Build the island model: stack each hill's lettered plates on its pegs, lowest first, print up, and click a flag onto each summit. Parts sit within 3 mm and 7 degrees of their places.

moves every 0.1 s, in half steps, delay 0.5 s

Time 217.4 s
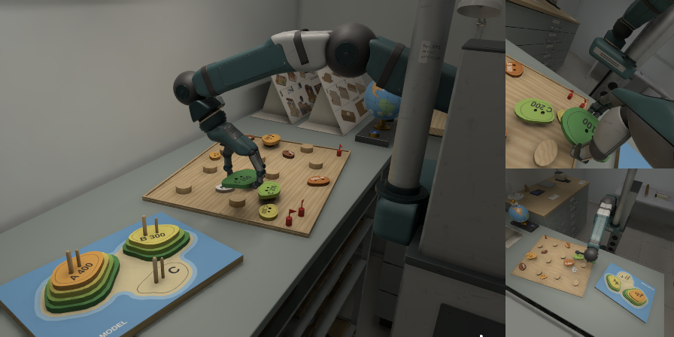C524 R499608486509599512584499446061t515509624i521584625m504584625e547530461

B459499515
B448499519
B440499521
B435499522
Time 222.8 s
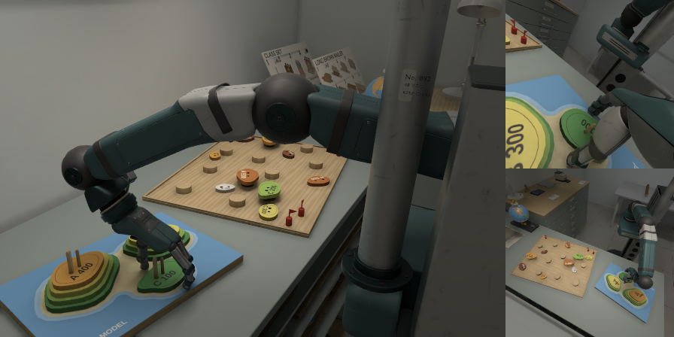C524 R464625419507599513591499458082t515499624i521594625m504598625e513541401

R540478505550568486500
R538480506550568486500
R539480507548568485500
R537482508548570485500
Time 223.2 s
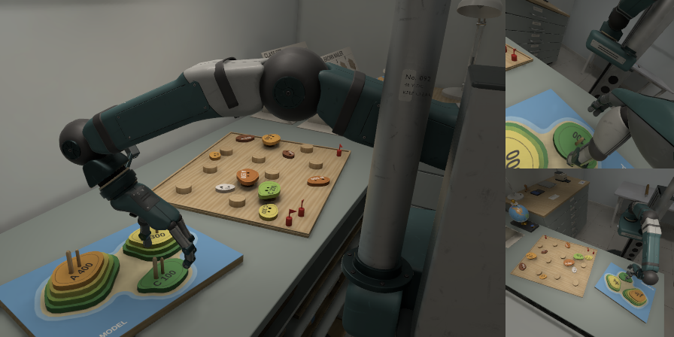C524 R466611420511597521585502448080t515499624i521594625m504595625e516531400

R537482510550570484500
R537482510548570485500
R536482512548570485500
R532486515548572485500
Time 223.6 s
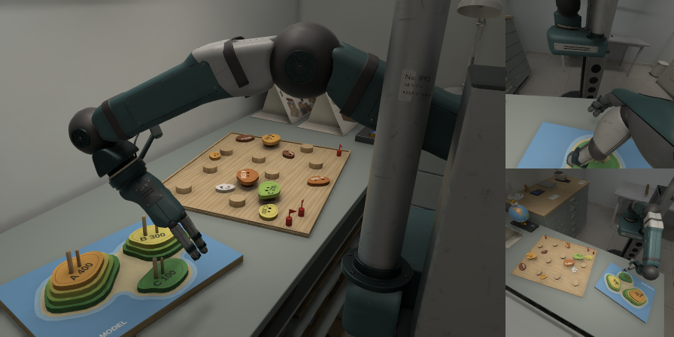C524 R475605421534584542555519419080t515500624i521594625m504595625e519524400

R525490519546572485500
R519492520545572483500
R515496521545570481500
R511500522545572481500
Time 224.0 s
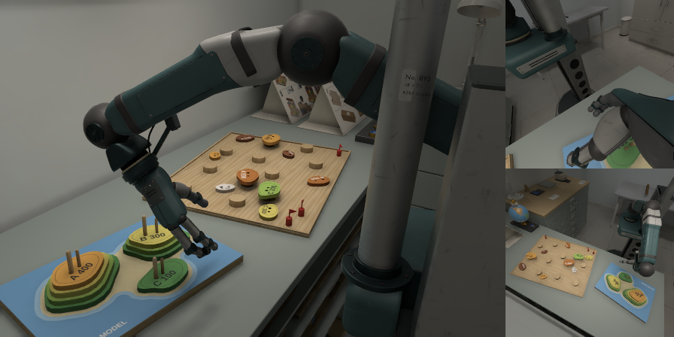C524 R483601423563564544515546412080t515500624i521594625m504595625e521520403

R510502524545572481500
R510502524543570482500
R510502524543570480500
R510500524542572478500
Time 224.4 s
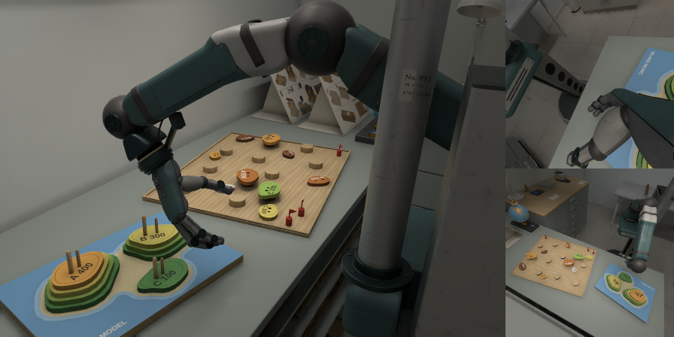C524 R490598426587544523482572433080t515500624i521594625m504595625e524518407

R512500526542572478500
R514500524542572478500
R513500522542570476500
R513498522541570474500
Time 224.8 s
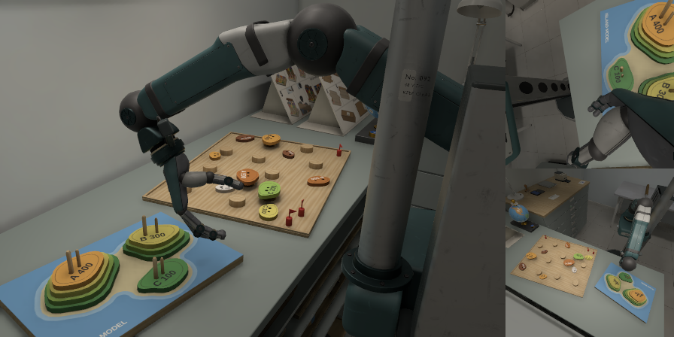C524 R492597429595530488468591473080t515500624i521594625m504595625e526519413

R515498521541570474500
R517498521541570474500
R517496519541570472500
R514496517541570472500
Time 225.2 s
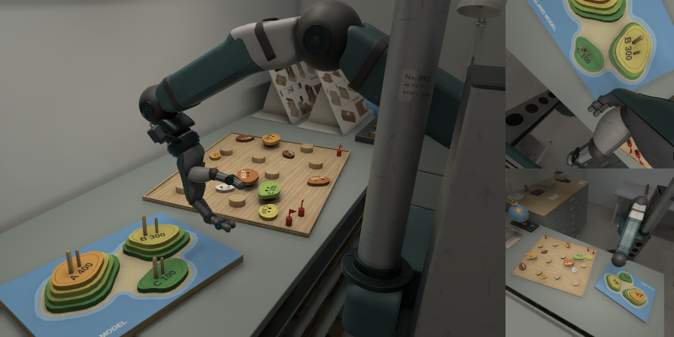C524 R494597433583525450480597516080t515500624i521594625m504595625e529518418

R514496517542570470500
R514496517542570470500
R510496518540568470500
R508494519540568468500
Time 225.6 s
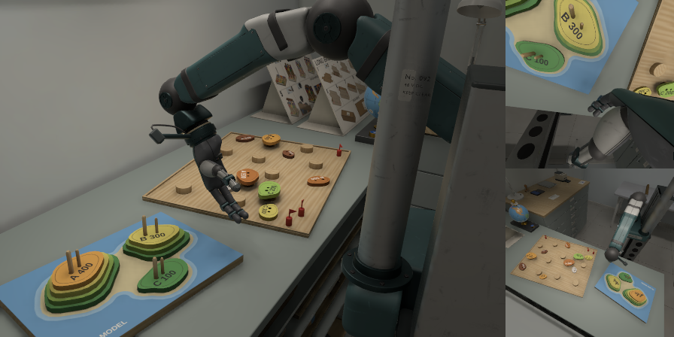C524 R496597437555532423513588545080t515500624i521594625m504595625e534514421

R508494517542568468500
R506494517542568468500
R506494517542568468500
R504496518541568466500
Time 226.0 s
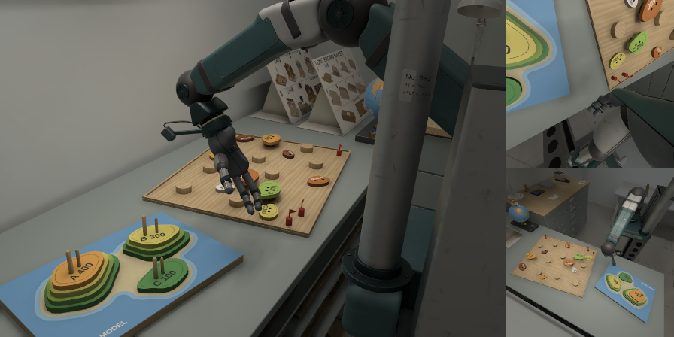C524 R498597441522548415554566552080t515500624i521594625m504595625e538510423

R504496516541568466500
R502496516541566466500
R502496516542564468500
R499498515540560470500
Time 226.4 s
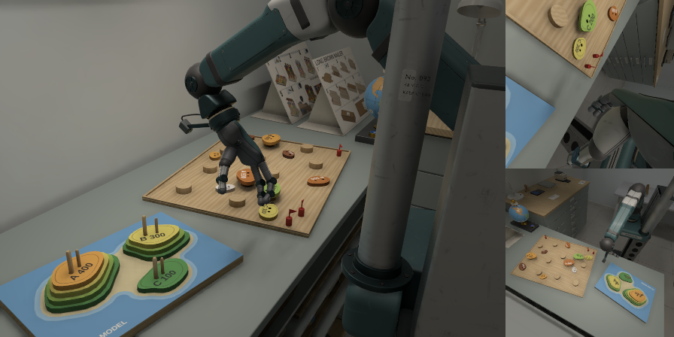C524 R499597445499567426584541536080t515500624i521594625m504595625e541507422

R501498512533550476500
R500500508525538482500
R501500506512520489500
hold
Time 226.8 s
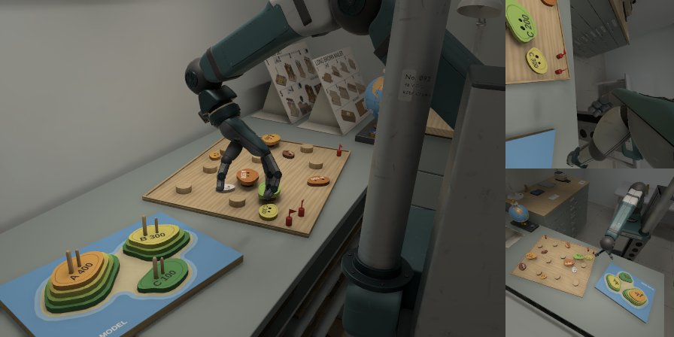C524 R499597449487587453599514500080t515500624i521594625m504595625e541506422

hold
R500500500500500500500
hold
hold
